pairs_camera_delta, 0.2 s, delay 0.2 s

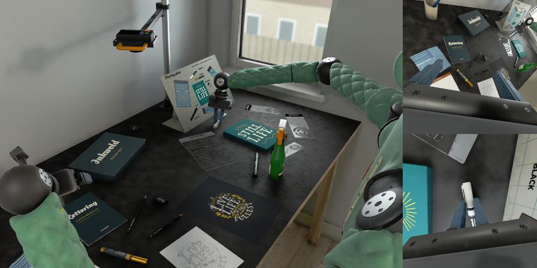R 84 -61 1846, -10 95 29, -93 -19 31, 17. L -321 128 847, -5 14 99, 93 -36 10, 110. Base. Camera 882, 1 -87 -50

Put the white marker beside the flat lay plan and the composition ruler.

R: position x=+0 y=+0 z=-1 grip=+12 | L: position x=+0 y=+0 z=+0 rotation rx=-0.1 ry=+0.0 rz=+0.0
